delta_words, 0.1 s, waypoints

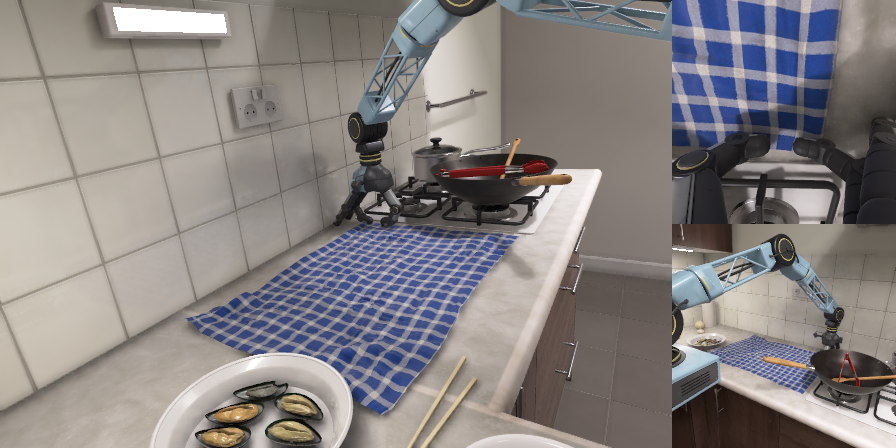R 67 390 1153, -1 100 2, -82 -2 57, 26, tips 0 -29 157, 30 115 165, 0 21 158, -30 115 165. Camera 390, -4 31 95, 99 12 0

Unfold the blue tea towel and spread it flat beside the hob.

R right 1 down 1 near 1 cw 1 open 13t500497501i500512489m500508502r500512489
